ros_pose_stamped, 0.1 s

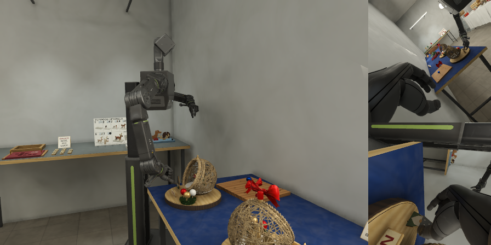R 190 -421 62, 72 32 -62, -40 92 1, 20, tips 12 17 104, 13 62 105, 5 37 62, -8 34 55, -18 33 49. L 242 332 328, 14 -40 -91, -31 85 -42, 22, tips 12 -22 104, 20 -56 106, 5 -57 105, -8 -34 56, -18 -33 50. Base. Camera 372 -1632 473, -10 99 -10, 99 10 -2
right_pose: {position: {x: 0.1903, y: -0.4210, z: 0.0620}, orientation: {x: -0.183, y: 0.881, z: 0.093, w: 0.426}}
right_gripper: {position: 0.0203}
right_thumb: {thumb_x: 0.0121, thumb_y: 0.0165, thumb_z: 0.1045}
right_index: {index_x: 0.0127, index_y: 0.0624, index_z: 0.1055}
right_middle: {middle_x: 0.0054, middle_y: 0.0365, middle_z: 0.0622}
right_ring: {ring_x: -0.0083, ring_y: 0.0342, ring_z: 0.0546}
right_little: {little_x: -0.0184, little_y: 0.0328, little_z: 0.0487}
left_pose: {position: {x: 0.2416, y: 0.3316, z: 0.3278}, orientation: {x: -0.171, y: 0.962, z: -0.212, w: 0.035}}
left_gripper: {position: 0.0220}
left_thumb: {thumb_x: 0.0122, thumb_y: -0.0220, thumb_z: 0.1043}
left_index: {index_x: 0.0196, index_y: -0.0563, index_z: 0.1057}
left_middle: {middle_x: 0.0048, middle_y: -0.0568, middle_z: 0.1052}
left_ring: {ring_x: -0.0081, ring_y: -0.0338, ring_z: 0.0556}
left_little: {little_x: -0.0179, little_y: -0.0327, little_z: 0.0500}
base: {forward: 0.0000, left: 0.0000, turn_left: 0.000}

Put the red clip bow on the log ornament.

right_pose: {position: {x: 0.1832, y: -0.4243, z: 0.0686}, orientation: {x: -0.181, y: 0.881, z: 0.088, w: 0.428}}
right_gripper: {position: 0.0205}
right_thumb: {thumb_x: 0.0123, thumb_y: 0.0165, thumb_z: 0.1045}
right_index: {index_x: 0.0127, index_y: 0.0623, index_z: 0.1055}
right_middle: {middle_x: 0.0054, middle_y: 0.0366, middle_z: 0.0624}
right_ring: {ring_x: -0.0083, ring_y: 0.0343, ring_z: 0.0554}
right_little: {little_x: -0.0182, little_y: 0.0329, little_z: 0.0488}
left_pose: {position: {x: 0.2417, y: 0.3315, z: 0.3278}, orientation: {x: -0.171, y: 0.962, z: -0.212, w: 0.035}}
left_gripper: {position: 0.0222}
left_thumb: {thumb_x: 0.0123, thumb_y: -0.0218, thumb_z: 0.1044}
left_index: {index_x: 0.0196, index_y: -0.0570, index_z: 0.1057}
left_ring: {ring_x: -0.0081, ring_y: -0.0338, ring_z: 0.0550}
left_little: {little_x: -0.0177, little_y: -0.0328, little_z: 0.0500}
base: {forward: -0.0002, left: 0.0000, turn_left: 0.000}
